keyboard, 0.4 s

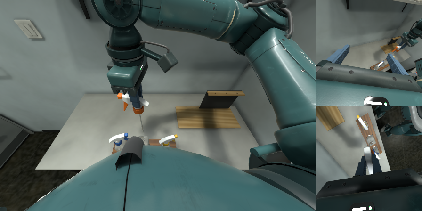R -59 224 210, 0 100 0, -17 0 -99, 17. L -452 37 153, 49 42 76, 83 1 -55, 110. Base. Head -11 50. Camera 656, 0 76 65, 100 0 0

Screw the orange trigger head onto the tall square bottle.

R> a11 f11 s8 q7 x17
